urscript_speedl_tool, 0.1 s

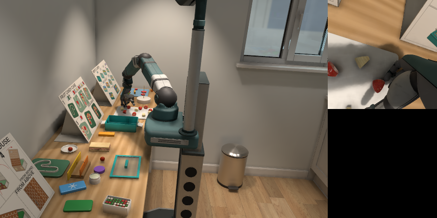R -205 734 1944, 52 80 -30, -69 60 39, 39, tips 16 4 126, 17 73 107, 6 44 74. Base. Camera 1621, 2 36 93, 100 -6 0

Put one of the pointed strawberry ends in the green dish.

speedl(in_tool([0.000, 0.000, 0.000, 0.00, 0.00, 0.00]), a=5)
rq_move(175)
set_thumb([-0.002, 0.028, 0.000])
set_index([0.000, 0.000, 0.000])
set_middle([0.000, 0.000, 0.000])
set_base([0.000, 0.000, 0.00])
